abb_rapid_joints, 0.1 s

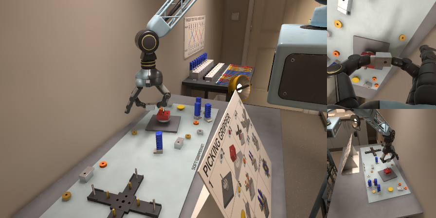R joints 57 70 50 112 -83 47 19, 620 -170 132, 0 0 -100, 90 44 0, 44, tips 0 -36 159, 30 102 174, 0 31 160, -30 101 173. Torso joints 693. Camera 173 515 505, 44 -79 -43, -88 -47 -4
MoveAbsJ [56.5,69.6,50.3,112.3,-82.6,46.7,19.1], vmax, fine, tool0;
g_MoveTo 43.9;
Set_thumb [0.0,-36.1,159.1];
Set_index [30.3,101.7,173.5];
Set_middle [0.0,31.1,160.1];
Set_ring [-30.3,100.8,173.3];
Set_torso [693.3];

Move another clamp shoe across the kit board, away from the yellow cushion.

MoveAbsJ [51.4,72.0,49.2,113.2,-87.0,45.7,22.0], vmax, fine, tool0;
g_MoveTo 29.5;
Set_thumb [0.0,-33.4,158.1];
Set_index [30.3,101.1,173.9];
Set_middle [0.0,26.5,158.8];
Set_ring [-30.3,100.4,173.5];
